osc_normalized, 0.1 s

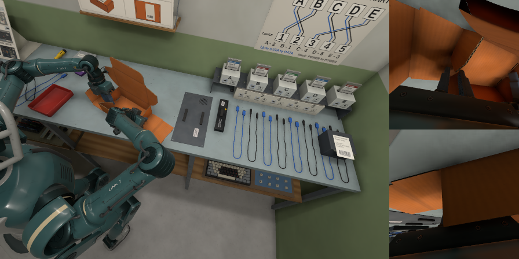R 505 -41 22, 60 4 -80, -5 100 1, 3. L 466 157 31, -8 -26 -96, 21 -95 24, 19. Base. Camera 210 -493 779, 46 25 -86, 59 -81 8

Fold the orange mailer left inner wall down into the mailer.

[0.000, 0.000, 0.000, 0.000, 0.000, 0.000, 1.00, -0.054, -0.044, -0.002, -0.010, 0.016, -0.046, 0.64, 0.000, 0.000, 0.000]
